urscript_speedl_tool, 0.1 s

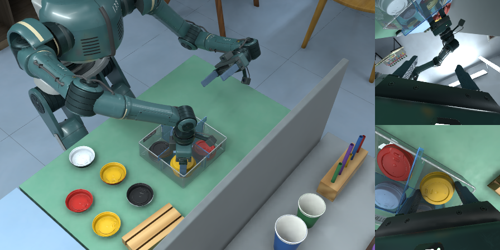R 23 1246 944, 0 100 0, 0 0 -100, 83. L 121 1084 1161, -64 0 -77, 54 -71 -46, 95. Base. Camera 2072, 2 75 66, 100 -3 0

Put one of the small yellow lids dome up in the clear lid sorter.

speedl(in_tool([-0.001, -0.002, 0.068, 0.00, 0.00, 0.00]), a=5) # right
rq_move(69) # right
speedl(in_tool([0.000, 0.000, 0.000, 0.00, 0.00, 0.00]), a=5) # left
rq_move(36) # left
set_base([0.000, 0.000, 0.00])
